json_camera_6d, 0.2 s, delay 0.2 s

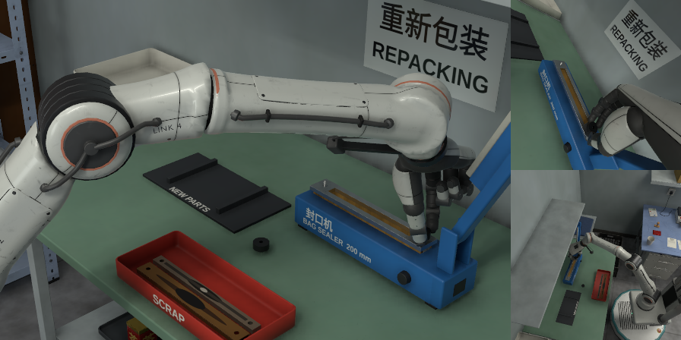R 260 89 1278, 14 88 46, 30 -48 82, 18, tips 22 47 176, 34 87 178, 8 86 178, -14 57 90, -30 56 81. Base. Camera 791, 0 -88 -48
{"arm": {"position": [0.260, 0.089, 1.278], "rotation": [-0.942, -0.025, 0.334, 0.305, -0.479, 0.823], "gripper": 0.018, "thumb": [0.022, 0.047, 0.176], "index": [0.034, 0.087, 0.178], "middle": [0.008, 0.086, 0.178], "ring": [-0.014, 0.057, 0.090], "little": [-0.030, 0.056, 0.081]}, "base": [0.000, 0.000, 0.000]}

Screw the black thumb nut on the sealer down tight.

{"arm": {"position": [0.260, 0.089, 1.279], "rotation": [-0.807, -0.146, 0.572, 0.576, -0.408, 0.708], "gripper": 0.004, "thumb": [0.023, 0.066, 0.170], "index": [0.032, 0.076, 0.175], "middle": [0.008, 0.074, 0.173], "ring": [-0.014, 0.058, 0.083], "little": [-0.030, 0.058, 0.075]}, "base": [0.000, 0.000, 0.000]}
